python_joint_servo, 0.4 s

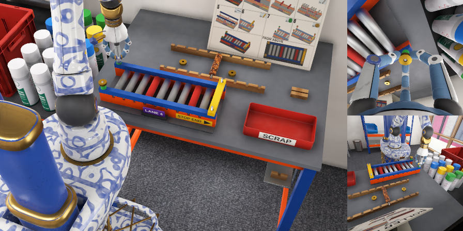R joints -26 26 -15 112 9 44 -26, 468 101 101, -2 0 -100, 85 52 -2, 24, tips 0 -20 146, 17 10 146, -17 11 146. Torso joints 538. Base. Camera -529 -518 1077, 61 25 -75, 36 -93 -1
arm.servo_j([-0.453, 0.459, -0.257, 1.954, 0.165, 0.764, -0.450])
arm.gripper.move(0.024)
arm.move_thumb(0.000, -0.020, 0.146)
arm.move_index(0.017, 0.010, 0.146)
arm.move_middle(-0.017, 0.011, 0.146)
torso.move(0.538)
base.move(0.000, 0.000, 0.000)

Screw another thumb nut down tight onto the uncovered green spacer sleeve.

arm.servo_j([-0.624, 0.486, -0.465, 1.957, 0.299, 0.780, 0.379])
arm.gripper.move(0.009)
arm.move_thumb(0.000, -0.012, 0.142)
arm.move_index(0.006, 0.004, 0.140)
arm.move_middle(-0.006, 0.004, 0.140)
